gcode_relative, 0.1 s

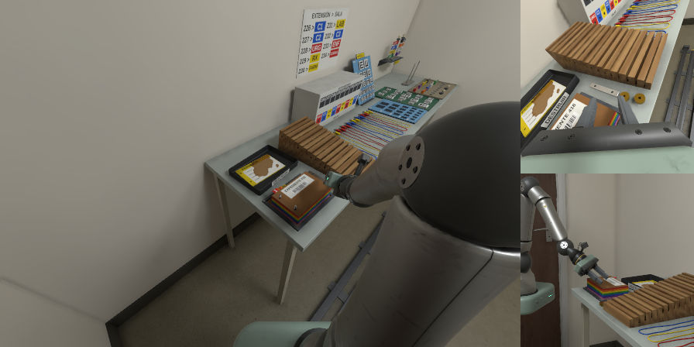R 530 -120 98, 82 -6 -58, -23 -95 -23, 38. Base. Head 0 42. Camera 16 150 588, 74 0 -67, 0 -100 0

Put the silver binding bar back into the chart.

G91 G1 X4.6 Y2.3 Z3.2 A-3.8 B1.6 C0.4 S38.0
